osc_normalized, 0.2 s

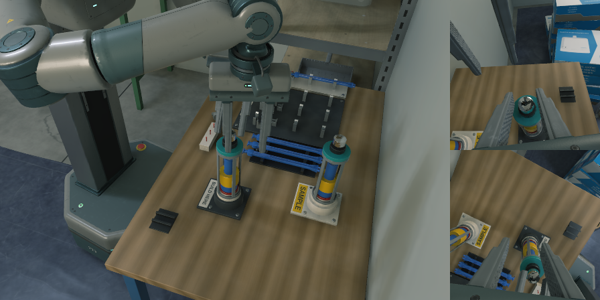R 707 -295 267, 0 0 -100, -87 -49 0, 52. L 646 -245 239, 21 -67 -71, -95 -30 0, 37. Camera 939 -780 787, -35 61 -71, 87 50 1

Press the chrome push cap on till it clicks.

[0.000, 0.000, 0.000, 0.000, 0.000, 0.000, 0.18, -0.004, 0.002, -0.021, 0.000, 0.000, 0.000, 0.42]
